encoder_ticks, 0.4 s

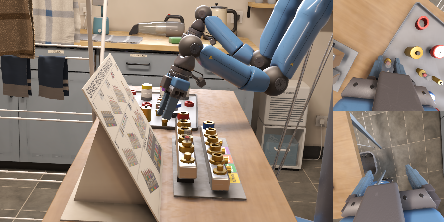R joints 17 12 119 6 -111 -13, 518 -323 953, 34 0 -94, 0 -100 0, 94. L joints 18 20 98 -1 -98 2, 585 385 905, 31 12 -94, 36 -93 0, 35. Torso joints 667. Base. Camera 576 1924 1338, 0 -96 -27, -100 -2 5
2236,2185,3397,2116,782,1896,94,2253,2273,3158,2034,938,2075,35,667,0,0,2048

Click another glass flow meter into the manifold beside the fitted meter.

2236,2186,3397,2116,782,1896,94,2254,2273,3158,2034,938,2075,0,667,0,0,2048
